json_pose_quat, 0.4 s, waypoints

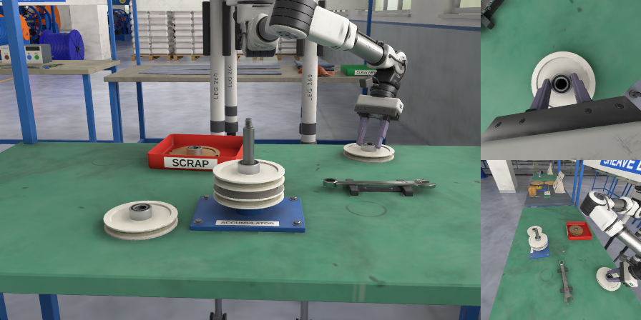R 455 312 37, 43 -24 -87, -49 -87 0, 39. Base. Camera 1656 139 358, -94 -13 -30, -14 99 -1
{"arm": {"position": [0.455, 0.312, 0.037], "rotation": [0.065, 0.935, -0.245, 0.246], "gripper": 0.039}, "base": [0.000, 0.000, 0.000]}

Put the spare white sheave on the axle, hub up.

{"arm": {"position": [0.464, 0.314, 0.061], "gripper": 0.029}}
